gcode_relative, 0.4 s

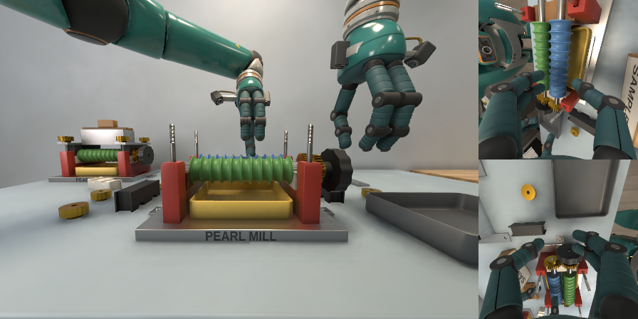R 427 -174 112, 0 1 -100, -100 0 0, 43, tips 0 -31 145, 12 30 146, -12 29 146. L 470 -18 107, -59 0 -81, 81 0 -59, 41, tips 0 30 146, 12 -29 147, -12 -28 147. Base. Head 1 6. Camera 187 1 106, 99 1 -10, 1 -100 0

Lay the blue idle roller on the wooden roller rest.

T1 G91 G1 X0.0 Y0.0 Z0.0 A0.0 B0.0 C0.0 S43.2
T2 G91 G1 X-16.8 Y-0.6 Z-25.4 A0.0 B0.6 C0.0 S35.7
T2 M100 (thumb) 0.0 -4.4 -1.0
T2 M100 (index) 0.0 3.5 -1.0
T2 M100 (middle) 0.0 3.9 -1.0
